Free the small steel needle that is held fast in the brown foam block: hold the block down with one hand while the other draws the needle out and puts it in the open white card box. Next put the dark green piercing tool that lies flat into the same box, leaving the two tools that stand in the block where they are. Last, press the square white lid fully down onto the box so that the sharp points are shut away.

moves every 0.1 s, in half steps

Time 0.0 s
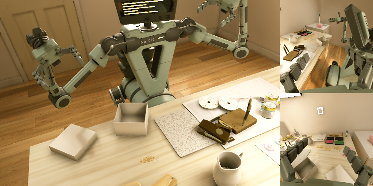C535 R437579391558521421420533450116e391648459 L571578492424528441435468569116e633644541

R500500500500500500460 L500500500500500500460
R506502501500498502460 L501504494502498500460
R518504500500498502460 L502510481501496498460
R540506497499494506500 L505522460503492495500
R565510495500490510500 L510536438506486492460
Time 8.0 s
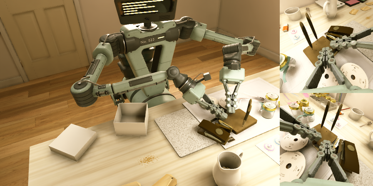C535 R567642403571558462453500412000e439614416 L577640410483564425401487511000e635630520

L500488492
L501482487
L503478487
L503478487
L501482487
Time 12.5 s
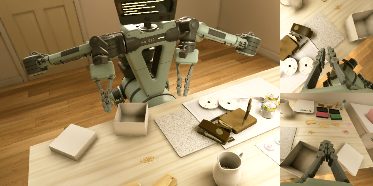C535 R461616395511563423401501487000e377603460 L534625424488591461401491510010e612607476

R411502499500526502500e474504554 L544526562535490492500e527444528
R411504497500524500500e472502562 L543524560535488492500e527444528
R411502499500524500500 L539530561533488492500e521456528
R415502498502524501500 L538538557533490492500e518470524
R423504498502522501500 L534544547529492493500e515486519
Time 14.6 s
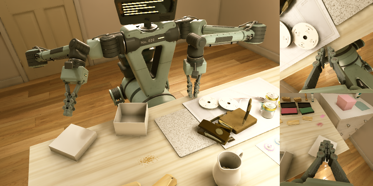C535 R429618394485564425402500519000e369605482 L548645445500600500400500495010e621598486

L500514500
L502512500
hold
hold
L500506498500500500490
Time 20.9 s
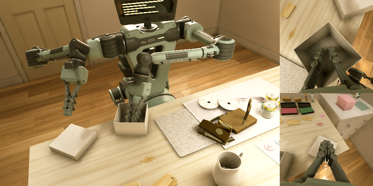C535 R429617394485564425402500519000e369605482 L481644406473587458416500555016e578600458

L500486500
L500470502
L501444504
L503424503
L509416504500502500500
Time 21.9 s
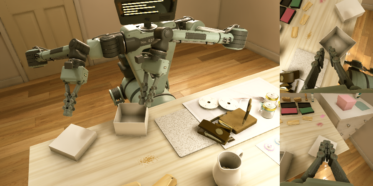C535 R429618394485564425402500519000e369605482 L499621406467585460422500563016e591592464

L606508495497518503500
L604510496499518502500
L604510496499518502500
L606510497499518502500
L606508495499518502500
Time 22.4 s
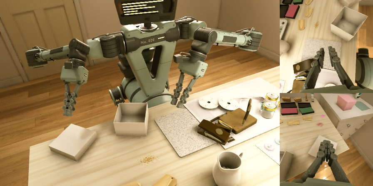C535 R429617394485564425402500519000e369605482 L529623405457583464434499575016e614602478

L606510495499518502500
L604512496499518502500
L598516495496516501500
L580528497496514501500
L561538498498512500500
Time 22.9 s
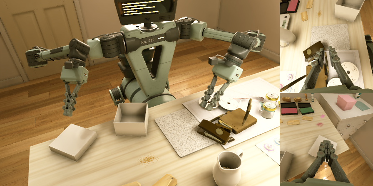C535 R429617394485564425402500519000e369605482 L554629404450581469447500585016e625610491

L538538497500508500500
L520528499500504500500
L508514500
hold
L500500500
hold
L500502500
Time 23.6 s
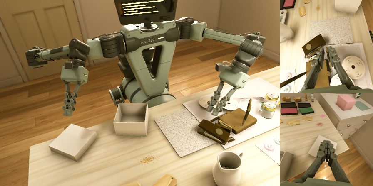C535 R429617394485564425402500519000e369605482 L559634404449581470449500586016e626614493

L498508499
L496518499
L495528497
L495536497
L495532497
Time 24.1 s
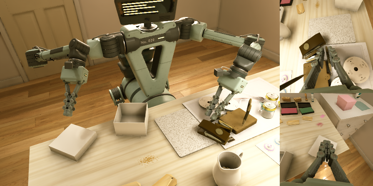C535 R429617394485564425402500519000e369605482 L558640404449581470449500586016e626616494

L498524499
L500520500
L500516500
L500508500
hold
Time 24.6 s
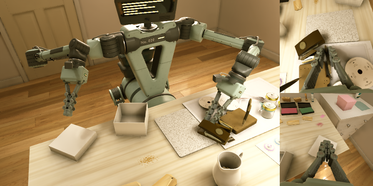C535 R429617394485564425402500519000e369605482 L557644403449581470449500586016e626619494

L500502500500500500492
L500502500500500500492
L500502500500500500492
L500502500500500500486
hold
hold
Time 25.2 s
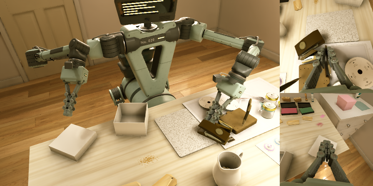C535 R429617394485564425402500519000e369605482 L557644404449581470449500586009e626619494

hold
hold
hold
hold
L500490500
L500476500
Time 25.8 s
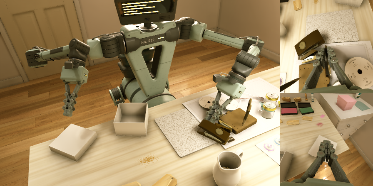C535 R429618394485564425402500519000e369605482 L557644404449581470449500586008e626619494

L498454500e501470494
L499440502
L497432503
L490434502
L474440502500498500500
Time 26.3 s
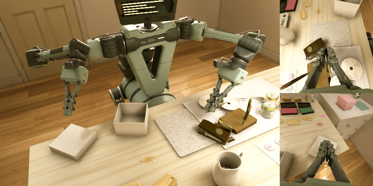C535 R429617394485564425402500519000e369605482 L556628404449581470449500586008e626610492

L455452501500496500500
L430470498500494500500
L411486497500492500500
L401494497500492500500
L399496497500492500500
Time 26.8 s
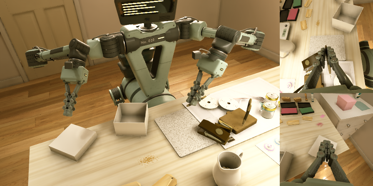C535 R429617394485564425402500519000e369605482 L536621404451581467444500583008e618604482

L401498497498490500500
L401498497498490500500
L401498497500492502500
L401496497500492502500
L401498497498492500500
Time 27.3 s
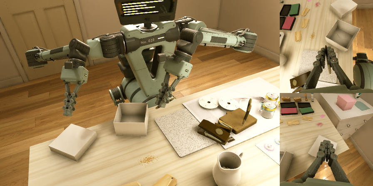C535 R429617394485564425402500519000e369605482 L508620403454581464437500578008e603599470

L403498497498492500500
L411502497500492500500
L419508499500494500500
L428512499499494502500
L438514498
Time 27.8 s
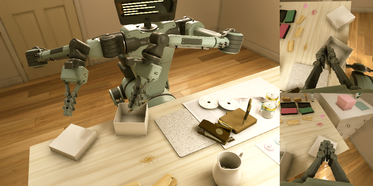C535 R429617394485564425402500519000e369605482 L484621402457581460432500573008e585595461

L454512499500498500500
L469510499500498500500
L485506499
hold
hold
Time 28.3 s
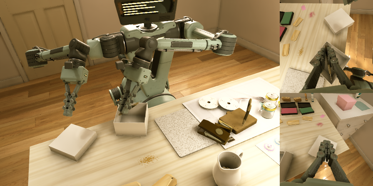C535 R429617394485564425402500519000e369605482 L477624402458581459431500572008e579595459

L500510500
L500522500
L500540500
L500552500
L500558500
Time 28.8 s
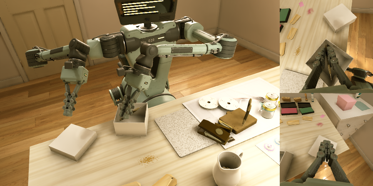C535 R429617394485564425402500519000e369605482 L477632402457581459431500572008e580599458

L502558500
L502548500
L500534500
L500526502
L500520500500500500510
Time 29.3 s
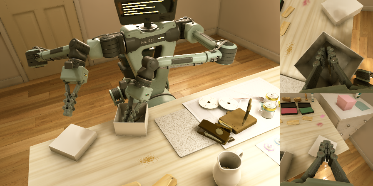C535 R429617394485564425402500519000e369605482 L477644402457581459431500572008e581606458

L500510500500500500508
hold
hold
hold
hold
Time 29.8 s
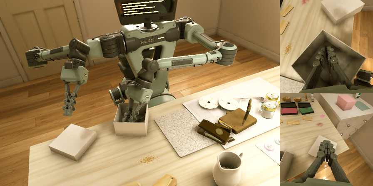C535 R429617394485564425402500519000e369605482 L477645402457581459431500572008e581606459

hold
hold
hold
hold
hold
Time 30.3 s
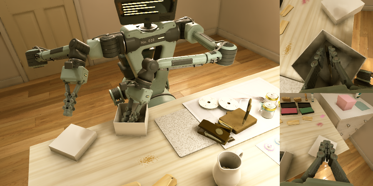C535 R429617394485564425402500519000e369605482 L477645402457581459431500572016e581606459

hold
hold
hold
hold
hold
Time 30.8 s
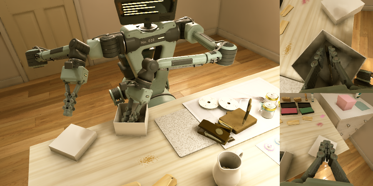C535 R429617394485564425402500519000e369605482 L477645402457581459431500572016e581606459

hold
hold
hold
hold
hold
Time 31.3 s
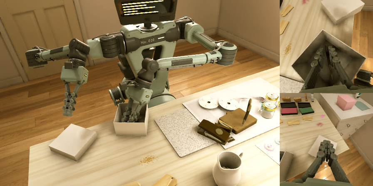C535 R429617394485564425402500519000e369605482 L477645402457581459431500572016e581606459

hold
hold
hold
hold
hold
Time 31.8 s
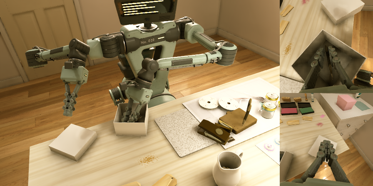C535 R429617394485564425402500519000e369605482 L477645402457581459431500572016e581606459

hold
hold
hold
hold
hold
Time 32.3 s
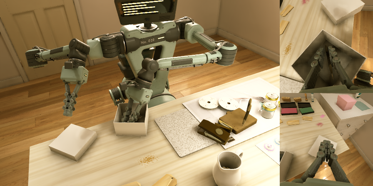C535 R429617394485564425402500519000e369605482 L477645402457581459431500572016e581606459

hold
hold
hold
R500502500500500500540 L500486500
R500504500500500500540 L502470501
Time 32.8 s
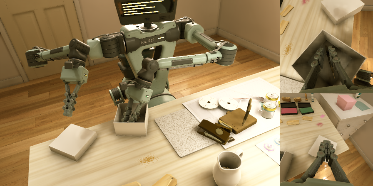C535 R429618394485564425402500519000e369605482 L477644402457581459431500572016e581606458

R500510500500500500540 L502444501
R500514500500500500540 L502422501
R500520500500500500540 L502416500
R500524498500500500540 L504422491501498504484
R499528496 L504446466504494509500
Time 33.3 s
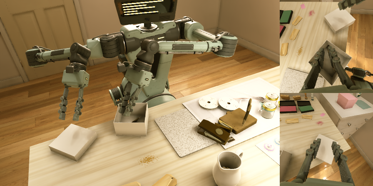C535 R429622394485564425402500519048e368605484 L478624402457580459431499572016e580596459

R499530496 L504474439506490515500
R498530492 L502496415507488521500
R498528490 L505508400508486525500
R498526490 L505514394508484525500
R498522490 L504514394508484525500
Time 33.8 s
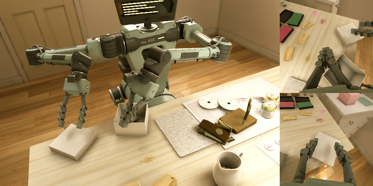C535 R428630392485564425402500519060e368604485 L479622379447575461425480563000e573601456

R498518490 L501512403508484525500
R498514492 L499514418507486521500
R499508496 L491516447504488516500
R499504496 L487516472501492512500
L491510488
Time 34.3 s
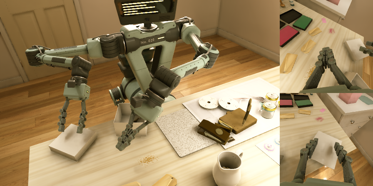C535 R428633390485564425402500519060e368604485 L478626360438567459424462553000e561606454

L497506497500498502500
hold
L500500500
R500502500
R500512498
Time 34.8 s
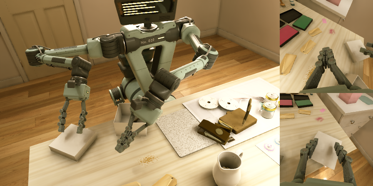C535 R428633390485564425402500519060e368604485 L477627360438567459424461552000e560606454

R499524496
R497530495
R499530494
R508520492500498500500
R519510485500496500500
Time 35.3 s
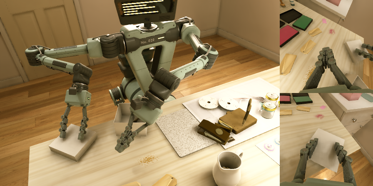C535 R428640388485564424402500519060e368603484 L477627360438567459424461552000e560606454

R529508475502492500500
R535508467502490500500
R541508464502490500500
R543508463502488500500
R542508461502488500500
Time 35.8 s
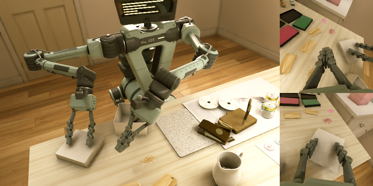C535 R437640380491564423401500511060e371604473 L477627360438567459424461552000e560606454

R542508461502490500500
R543508463502490500500
R541508464502488500500
R537508466502488500500
R534504469500490498500
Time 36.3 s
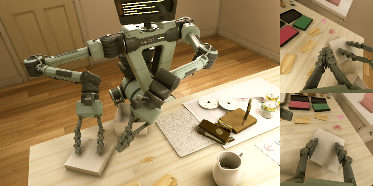C535 R448640370499564423400499501060e376606461 L477627360438567459424462552000e560606454

R522494480
R506480492501498498490
R486474501508498492490
R469480507512496483460
R459490508517496475460
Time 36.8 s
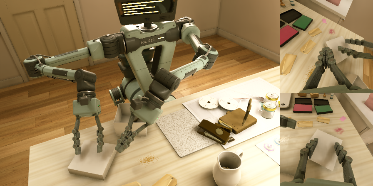C535 R447636368506568427400507498060e375605463 L477627360438567459424461552000e560606454

R453498509520496473460 L500502500
R451500510522494470460 L496510501
R451500510522494470460 L490520502
R451502510520496473467e486504536 L482532504
R455504511519496475500e489506529 L479540505
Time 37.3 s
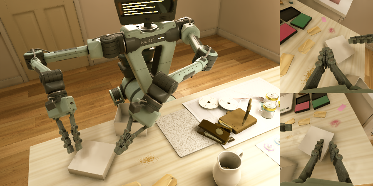C535 R434636371529576442406534498020e370604476 L475631360438567459424461552000e560608454

R469504507514496480500e494504518 L480534503
R484508504507498488500 L488524503
R494508501 L494514501
hold
hold
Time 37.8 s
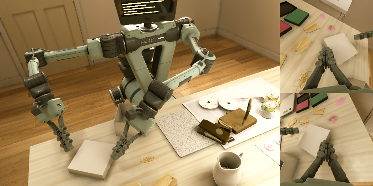C535 R429637372538576447410544498000e369605479 L472637361438567459424461552000e558611454

hold
R500510502 L500510500
R500522502 L498522500
R500534502502502500500 L496534501
R502538501 L495538503500502500500
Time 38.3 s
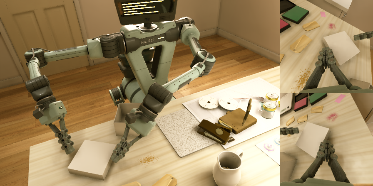C535 R429641372537576448410544499000e369605480 L472641361438567459424461552000e558614455

R506530501 L493528504
R510516500 L488516503
R512504499 L486506503
R512502497 L488502503
L492500502
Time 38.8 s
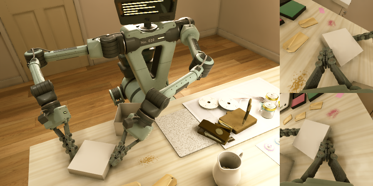C535 R431645372537577448410543500000e369604479 L469645362438567459424462552000e557616455

R506500499500500500500
R504500499
hold
R504498499 L495498503
R504488499 L495486503
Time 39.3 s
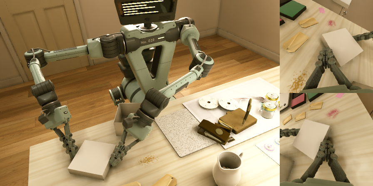C535 R431645372537577448410543500000e369604479 L469645362438567459424462552000e557616455

R504474499 L494472501
R504454499 L495454503
R504440501 L495440505
R507434504 L498434509
R513436509 L503436514500500500500
